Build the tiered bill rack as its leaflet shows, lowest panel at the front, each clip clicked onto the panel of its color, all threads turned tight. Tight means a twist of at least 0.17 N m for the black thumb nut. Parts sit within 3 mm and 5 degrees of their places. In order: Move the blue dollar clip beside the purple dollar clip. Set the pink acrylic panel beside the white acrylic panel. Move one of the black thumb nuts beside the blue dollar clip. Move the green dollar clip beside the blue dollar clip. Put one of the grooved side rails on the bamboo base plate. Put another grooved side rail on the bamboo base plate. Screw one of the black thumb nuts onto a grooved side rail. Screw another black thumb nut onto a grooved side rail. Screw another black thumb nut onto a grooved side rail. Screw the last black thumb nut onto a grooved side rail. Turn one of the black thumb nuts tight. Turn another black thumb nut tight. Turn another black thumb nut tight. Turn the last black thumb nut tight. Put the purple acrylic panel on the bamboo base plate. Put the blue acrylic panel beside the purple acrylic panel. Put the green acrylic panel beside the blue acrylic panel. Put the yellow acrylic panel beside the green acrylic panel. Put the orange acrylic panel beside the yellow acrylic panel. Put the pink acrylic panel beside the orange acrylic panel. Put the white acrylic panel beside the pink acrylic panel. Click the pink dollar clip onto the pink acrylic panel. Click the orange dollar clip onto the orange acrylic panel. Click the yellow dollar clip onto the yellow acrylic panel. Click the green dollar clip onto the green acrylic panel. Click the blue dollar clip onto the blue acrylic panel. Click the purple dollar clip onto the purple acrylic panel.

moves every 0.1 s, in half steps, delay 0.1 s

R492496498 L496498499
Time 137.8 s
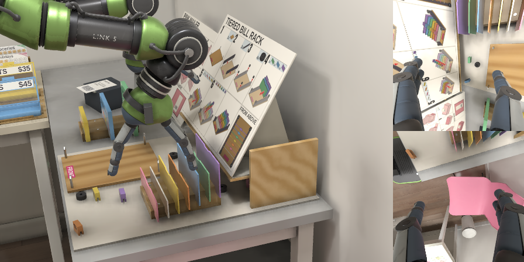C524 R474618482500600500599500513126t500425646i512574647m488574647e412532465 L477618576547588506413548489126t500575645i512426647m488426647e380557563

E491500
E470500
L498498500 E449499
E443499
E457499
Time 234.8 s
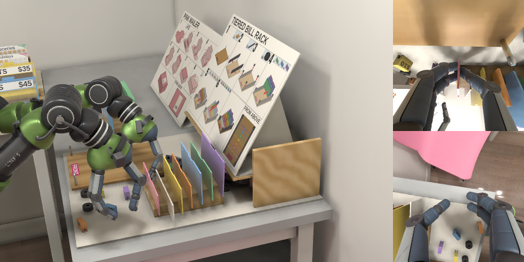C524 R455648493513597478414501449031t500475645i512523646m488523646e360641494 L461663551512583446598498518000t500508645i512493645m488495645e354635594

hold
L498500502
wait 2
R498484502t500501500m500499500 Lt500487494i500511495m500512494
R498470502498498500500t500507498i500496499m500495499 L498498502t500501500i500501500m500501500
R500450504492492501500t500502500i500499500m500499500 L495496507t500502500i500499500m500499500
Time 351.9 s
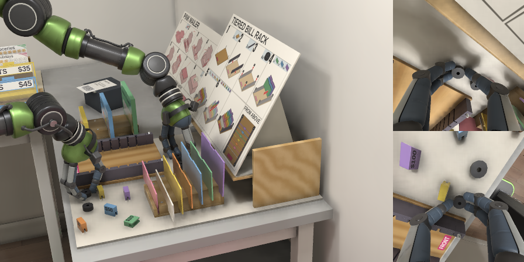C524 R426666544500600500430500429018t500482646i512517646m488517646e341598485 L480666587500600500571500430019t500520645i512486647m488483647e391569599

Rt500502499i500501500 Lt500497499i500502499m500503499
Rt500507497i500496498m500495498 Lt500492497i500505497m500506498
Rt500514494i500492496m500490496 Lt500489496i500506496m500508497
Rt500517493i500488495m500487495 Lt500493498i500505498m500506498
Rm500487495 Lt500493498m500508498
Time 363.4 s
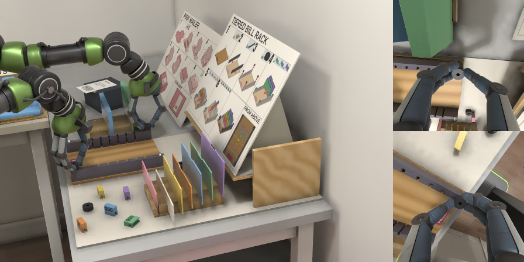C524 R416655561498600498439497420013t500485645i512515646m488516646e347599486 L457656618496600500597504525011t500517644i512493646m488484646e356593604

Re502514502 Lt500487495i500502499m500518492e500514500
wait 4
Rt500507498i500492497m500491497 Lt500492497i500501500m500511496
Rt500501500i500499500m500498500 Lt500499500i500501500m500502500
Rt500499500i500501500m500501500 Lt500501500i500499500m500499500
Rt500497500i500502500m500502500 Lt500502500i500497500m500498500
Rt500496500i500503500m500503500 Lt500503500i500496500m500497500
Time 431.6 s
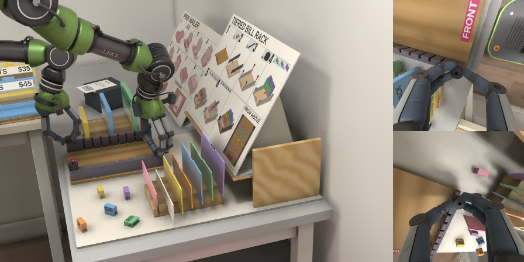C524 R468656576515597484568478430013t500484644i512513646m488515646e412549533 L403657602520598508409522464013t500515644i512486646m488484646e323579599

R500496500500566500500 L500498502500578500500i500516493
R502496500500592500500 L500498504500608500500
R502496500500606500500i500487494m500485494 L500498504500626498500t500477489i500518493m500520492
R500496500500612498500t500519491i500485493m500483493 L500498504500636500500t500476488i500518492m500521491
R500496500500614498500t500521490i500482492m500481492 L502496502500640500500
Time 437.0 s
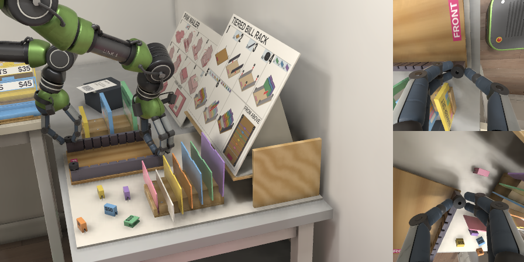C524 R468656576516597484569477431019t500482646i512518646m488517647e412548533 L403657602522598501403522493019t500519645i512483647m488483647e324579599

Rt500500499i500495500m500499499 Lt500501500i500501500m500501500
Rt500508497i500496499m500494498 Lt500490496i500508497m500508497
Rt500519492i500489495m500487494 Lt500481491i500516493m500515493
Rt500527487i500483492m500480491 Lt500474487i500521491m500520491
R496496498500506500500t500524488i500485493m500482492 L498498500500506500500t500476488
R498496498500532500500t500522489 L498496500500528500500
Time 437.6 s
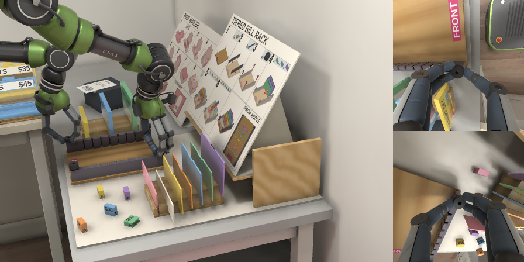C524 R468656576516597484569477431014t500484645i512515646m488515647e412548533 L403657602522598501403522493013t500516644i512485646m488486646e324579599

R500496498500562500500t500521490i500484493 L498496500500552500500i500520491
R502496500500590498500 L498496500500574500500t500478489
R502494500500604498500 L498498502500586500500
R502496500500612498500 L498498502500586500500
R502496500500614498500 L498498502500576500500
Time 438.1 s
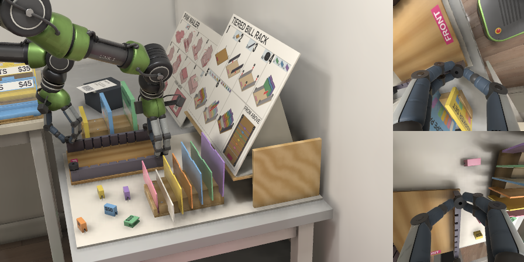C524 R468656576507597478530477407013t500485645i512515646m488515647e408554530 L403657603521598493407522530013t500515644i512485647m488487646e324579599

R502496500502614498500 L498498500500550500500
R502496498502612498500
R502496498502604500500
R502496500500590500500
R500496502500558500500
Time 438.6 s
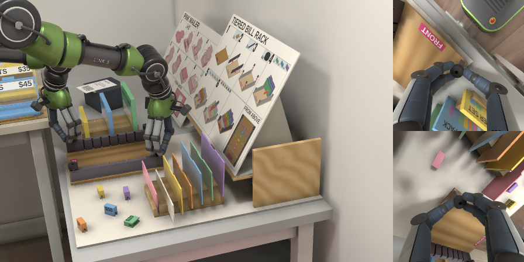C524 R469656575487597482445477420013t500485645i512515646m488515647e403558528 L403657603517598486422522559013t500515644i512484647m488487646e323579599

Rt500523489i500482492m500480491
Rt500521490i500483493m500481492 Lt500478490i500522490
Rt500517493i500487495m500485494
hold
hold
hold
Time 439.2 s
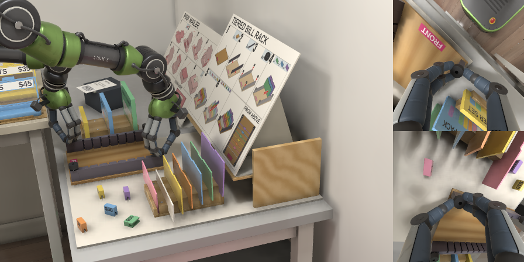C524 R469656576484597484431477431013t500485645i512515646m488515647e403558528 L403657603517598486422522559013t500516644i512484647m488487646e323579599

hold
Rt500519492i500486494m500484493
Rt500521490i500484493m500482492
Rt500517493i500487495m500485494 Lt500483493i500517493m500513495
Rt500506498i500495498m500495498 Lt500494498i500506498m500505498
Rt500499500i500501500m500501500 Lt500501500i500499500m500499500
Rt500498500i500502500m500502500 Lt500502500i500498500m500498500
R498496498t500497500i500503500m500503500 Lt500503500i500497500m500496500
Rt500496500i500504500m500504500 Lt500503500i500496500m500495500
Rt500495500i500506500m500506500 Lt500505500i500495499m500491500
Lt500505501i500497500m500491501
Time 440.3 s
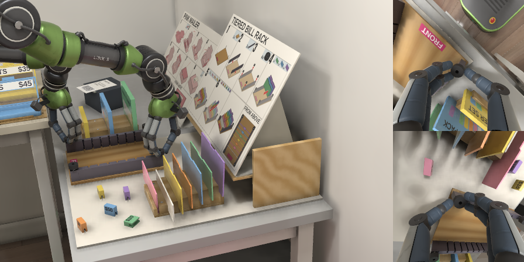C524 R469656576484597484431477431022t500480645i512520646m488519647e403558528 L403657603517598486423522559022t500520644i512480647m488483646e323579599

Rt500497500i500502500m500503500 L498498500t500502501m500494501
Lm500498500
R498498500500496500500 L498498500502494500500
R496498500500472500500 L498498498502466498500m500501500
R494498499500442500500 L497498496500430498500
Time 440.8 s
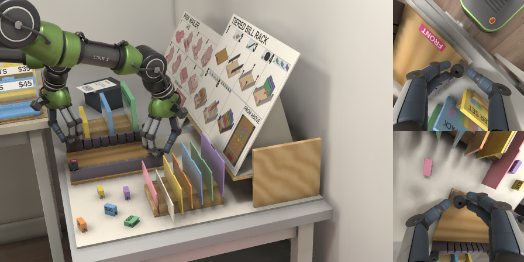C524 R469656576484597484431477431029t500477645i512523646m488523647e403558528 L403657603517598486422522559029t500523645i512477647m488477646e323579599

R494498499500414500500 L497498494500396498500
R494498499500396500500 L497500494500378500500
R494498501502388500500 L499500494500378502500
R494498499502386500500 L499500496500392502500
R494498499502384500500 L498498498500428502500t500501500
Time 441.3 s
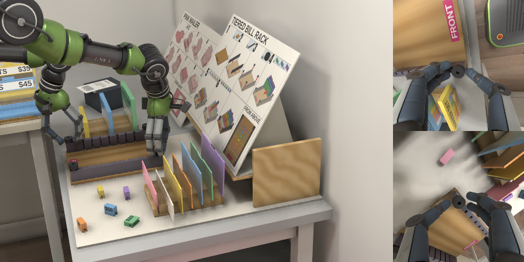C524 R468656576498597477492477403029t500477645i512523646m488523647e406555529 L403657602522597504404522485029t500523645i512477647m488477647e324579599

R494496497502386500500 L496498500500464500500
R494496497502394500500 L498498500
R494496497502410500500
R494496497500440500500
R494496497500470500500
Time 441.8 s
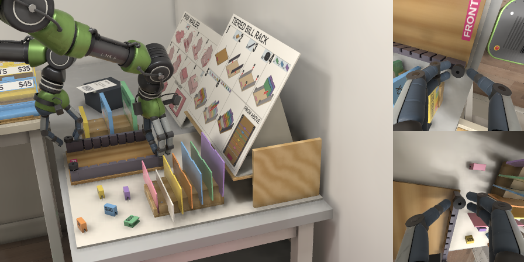C524 R468656576514597483563478426029t500477645i512523646m488523647e412549533 L403657602520598509410522463030t500524645i512477647m488477647e323579599

hold
hold
hold
Rt500504500i500496500m500495500 Lt500496500i500505500m500505500
Ri500495500m500494500 Lt500495500i500506500
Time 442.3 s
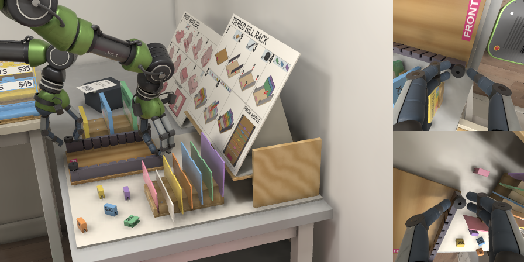C524 R468656576516597484569478431028t500477645i512522646m488522647e412548533 L403657602520598509410522463028t500524645i512478647m488478647e323579599

Rt500504500 Li500506500m500505500
Rt500504500i500495500m500494499 Lt500495500i500506500m500506500
Rt500504500i500495500m500494499 Lt500499500i500506500m500505500
Rt500504500i500495500m500499499 Li500503500m500505500
Rt500499500i500495500 Lt500501500i500501499m500506500
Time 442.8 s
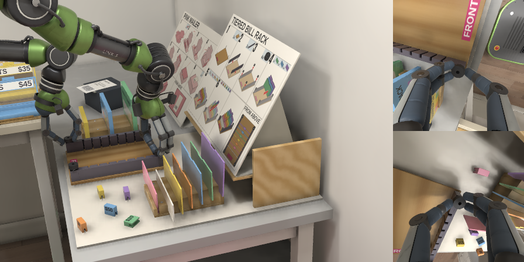C524 R468656576516597484569478431018t500482645i512516647m488517647e412548533 L403657602520598508410522463018t500520646i512484648m488485647e323579599

Rt500505498i500497498m500495498 Lm500506500
Rt500514494i500490496m500487496 Lt500494498i500507497m500504498
Rt500519491i500487494m500483494 Lt500484494i500514495m500510495
R498496498500504500500t500518492 L496498498500502500500t500479491i500517493m500513493
R498496498500530500500 L496498500500516500500t500481492i500516494
R500496498500558500500t500516493 L498498500500534500500
R502496500500588498500 L498498502500546500500t500483493i500516494
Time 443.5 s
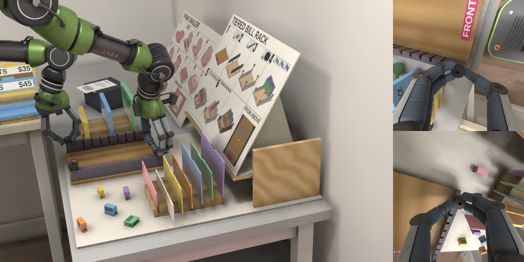C524 R468656576514597483562478425014t500484644i512514646m488516646e412548533 L403657602521598507408522468013t500518645i512486647m488488646e323579599

R502496500500604498500 L498498502500548500500t500480491i500519492m500514493
R502496500500612498500 L498498500500534500500t500478490i500521491m500516492
R502496500500614500500 Lt500476488i500523490m500518492
R502496500500614500500 L498498498m500517492
R502496498500612500500t500517493i500486495m500484494 Li500524489
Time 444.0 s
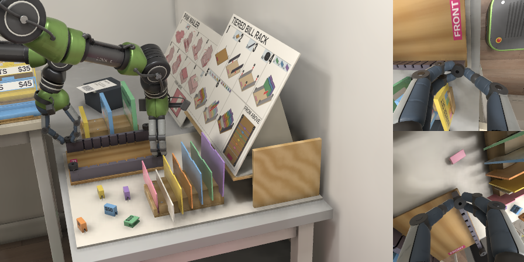C524 R469656576495597477482477404014t500484644i512514646m488516646e405556529 L403657602522598501403522492013t500517644i512485647m488490646e324579600

R500496498500604498500t500519491i500484493m500482492
R500496500500592498500t500522489i500482492m500480491
R498496500500560498500t500523489m500479491
R498496502500530498500
hold
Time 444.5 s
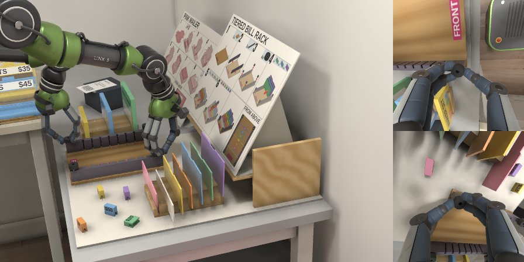C524 R469656576484597484431478431013t500485644i512514646m488515646e403558528 L403657602522598501403522492013t500517644i512485647m488490646e324579599

R496496500500502500500
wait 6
Rt500518492i500485493m500483493 Lt500481492i500520492m500512495
Rt500507498i500494498m500493498 Lt500492497i500508497m500505498
Rt500499500i500501500m500501500 Lt500501500i500499500m500499500
Rt500498500i500502500m500502500 Lt500502500i500498500m500498500
Rt500498500i500503500m500503500 Lt500503500i500497500m500497500
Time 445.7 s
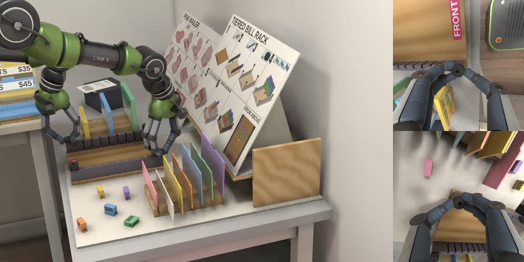C524 R469656576484597484431478431016t500483645i512515646m488517647e403558528 L403657602522598502403522492016t500519645i512483647m488489646e324579599

Rt500497500i500504500m500504500 L498498498500502500500t500503500i500496500m500496500
Ri500504500 Lt500506500i500494499m500489500
Lm500487500
Ri500503500m500502500 Lt500502501i500497500m500488501
Rt500499500 Lt500499501i500499500m500496501
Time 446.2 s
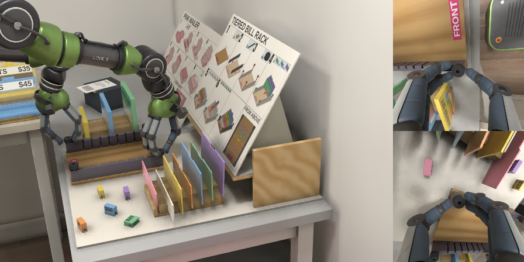C524 R469656576484597484431478431024t500479645i512520646m488521647e403558528 L403657602522598501403522493030t500525645i512477647m488479646e324579600

Rt500498501i500502500
Rm500501500 Li500501500m500502500
R498498500500496500500t500498501i500501500 L498500500500498500500
R496498500500474500500 L498498500500484500500
R496498500500446500500t500499500 L498498498500468500500
R494498499500416500500 L499498496502454500500
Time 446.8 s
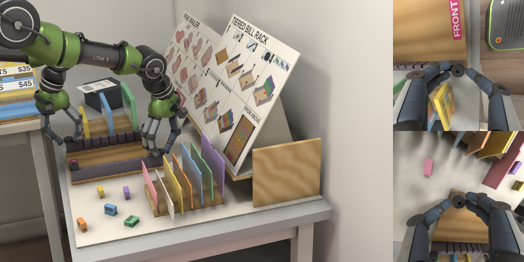C524 R469656576485597483437477426028t500477646i512522646m488522647e403558528 L403657602522598502403522488029t500524646i512478647m488477647e324579600

R494498499500398500500 L499500496502452500500
R494498501502388500500 L498500498500464500500
R494498499502386500500
R494498499502384500500
R494496499500386500500
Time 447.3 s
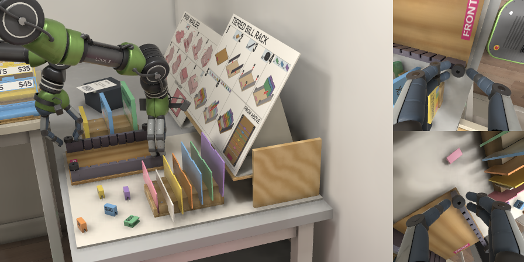C524 R468656576500597477499477403029t500477646i512522646m488522647e406556529 L403657602520598508409522463029t500524646i512478647m488477647e324579600

R494496497500394500500
R494496497502406500500
R494496497502436500500
hold
R496496498500490500500 L498498498
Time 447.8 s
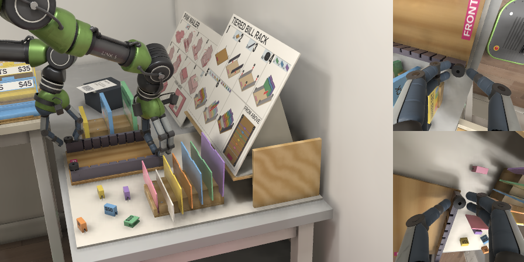C524 R468656576515597484566478428029t500477646i512522646m488522647e411549532 L403657602520598508410522463029t500524646i512478647m488477647e324579600

hold
hold
hold
Rt500504500i500497500m500496500 Lt500496500i500504500m500503500
Rt500505500i500495500m500495500 Lt500495500i500506500m500505500
Rt500505500m500495500 Lt500495500m500505500
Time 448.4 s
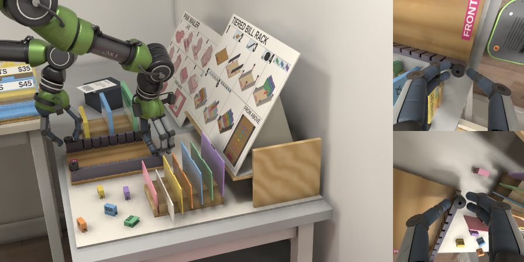C524 R468656576516597484569478431028t500477646i512522646m488522647e412548533 L403657602520598508410522463028t500523646i512478647m488477647e324579599

Rt500505500i500495500m500495500 Lt500495500i500506500m500505500
Rt500505500i500495500m500495500 Lt500499500i500506500m500505500
Rt500501500i500495500m500494500 Li500501500m500505500
Rt500504498i500497499m500496498 Lt500500499m500505500
Rt500514494i500490496m500489496 Li500500499m500505500
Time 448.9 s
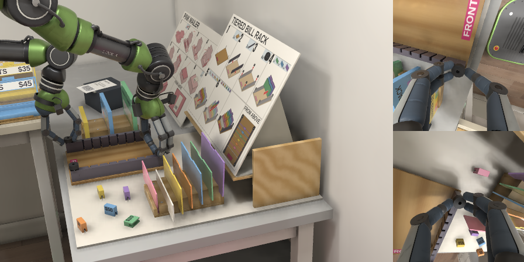C524 R468656576516597484569478431017t500482646i512516647m488516648e412548533 L403657602520598508410522463019t500520646i512483648m488485647e324579600

Rt500524488i500483492m500483492 Lm500505500
Rt500526486i500481491m500480491 Li500502499m500501500
Rt500525487 Lt500490497i500509497m500506497
Rt500524488i500481492m500480491 Lt500481492i500516494m500513494
R498494498500504500500 Lt500474487i500522491m500519490
R500494498500526500500 L498498500500516498500t500480491i500517493m500515493
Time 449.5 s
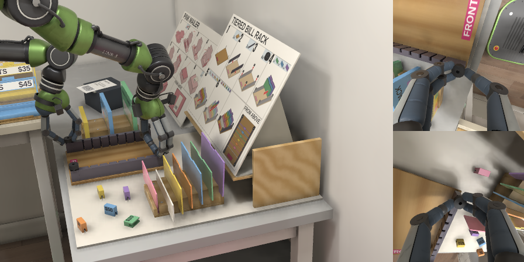C524 R468656576516597484569478431013t500485644i512515646m488515646e412549533 L403657602520598508409521463014t500518645i512484647m488489646e324579600

R500494498500556500500 L498498500500532498500t500484493i500515494m500513494
R500496500500584500500 L498496502500546500500t500485494
R500496500500602500500 L498496502500548500500t500482493i500518493m500514494
R502496500500610498500 L498496500502536500500t500480491i500520492m500516493
R502496500500614498500 L498498498502520500500t500477489i500522490m500517492
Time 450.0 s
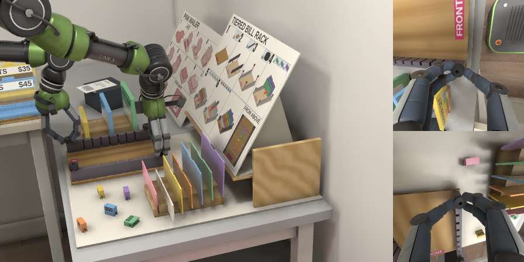C524 R469656576503597478517477404013t500485644i512515646m488515646e407554529 L403657602522598502403522490012t500517644i512483647m488491645e324579599

R502496498500616498500 L498498498i500523489
R500496498500614500500 Lt500479491i500523490m500512494
R500496500500606500500 Lt500485495i500518493m500507497
R500498500500594500500
R498498500500564498500 Lt500485494
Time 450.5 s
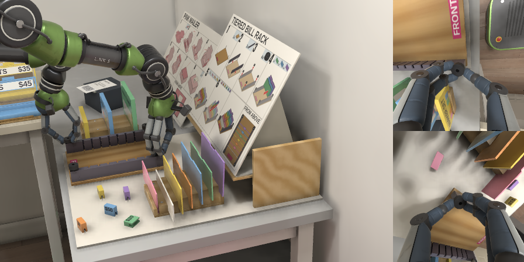C524 R469656576486597482441477422013t500485644i512515646m488515646e404557528 L403657602522598502403522493011t500516644i512484647m488493645e324579599

Rt500523489
R496496500500510500500
Lt500482492i500520491m500509495
Lt500480490i500522490m500511494
Lt500477489i500524489m500513494
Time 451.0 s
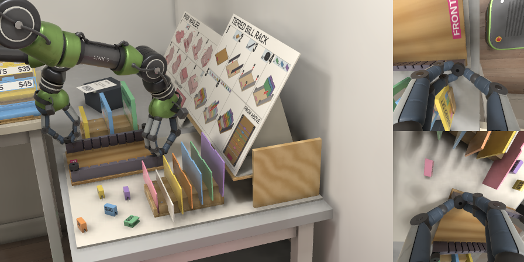C524 R470656576484597484431478431013t500485644i512515646m488515646e403558528 L403657602522598502403522493010t500516644i512483647m488493645e324579599

Lt500478489
Lm500512494
Li500525489
hold
Rt500519491i500483492m500482492 Lt500481492i500521491m500510495
Rt500508497i500493497m500492497 Lt500492497i500509497m500504498
Rt500499500i500501500m500501500 Lt500501500i500499500m500499500
Rt500498500i500502500m500502500 Lt500502500i500498500m500498500
Rt500498500i500503500m500503500 Lt500502500i500497500m500497500
Rt500497500i500504500m500504500 Lt500503500i500496500m500496500
Rt500496500i500506500m500506500 Lt500506500i500495499m500487500
R496498498t500495500i500506500 Lt500508501i500497500m500485501
Rt500497501i500503500m500503500 Lt500505501m500489501
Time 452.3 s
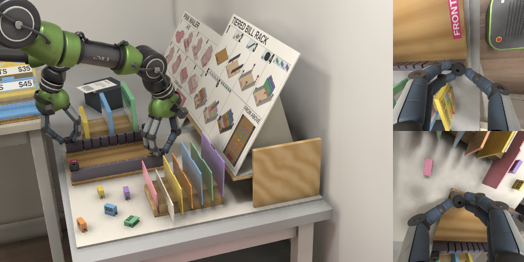C524 R469656576484597484431477431025t500479645i512521646m488520647e403558528 L403657602522598502403522493024t500522644i512478647m488485645e324579599

Lt500500501m500495501
R498498498500498500500
R496498500500476500500 L497498496500486500500i500500499
R496498500500448500500 L497498490500468500500
R494498499500418500500 L497498490500454500500
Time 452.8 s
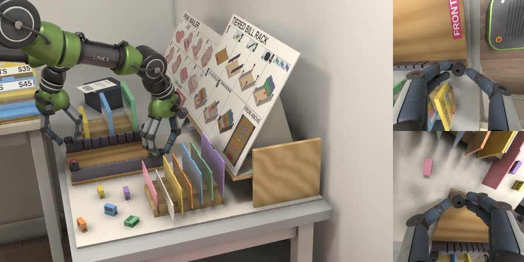C524 R469656576485597483436477426029t500477646i512523646m488522647e403558528 L403657602522598503403522489030t500524645i512477647m488477646e324579599

R494498499500400500500 L499498492500452500500
R494498501502390500500 L499500496500464500500
R494498501502386500500 L498500498500480500500
R494498499502384500500
R494496497502386500500
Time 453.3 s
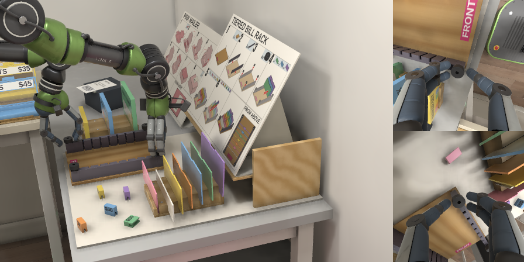C524 R468656576501597477506477403029t500477646i512523646m488522647e407554530 L403657601520598509409522464029t500524645i512477646m488477646e324579599

R494496497502392500500
R494496497502404500500
R494496497500434500500
R494496497500466500500
R494496497500488500500
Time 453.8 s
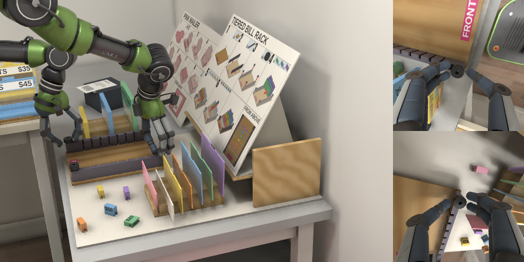C524 R468656576515597484567478429029t500477646i512523646m488522647e413547533 L403657601520598509410522463029t500524645i512477646m488477646e323579599

hold
hold
Rt500503500i500498500m500497500 Lt500498500i500502500m500502500
Rt500505500i500496500m500495500 Lt500495500i500504500m500505500
Rt500505500i500496500m500495500
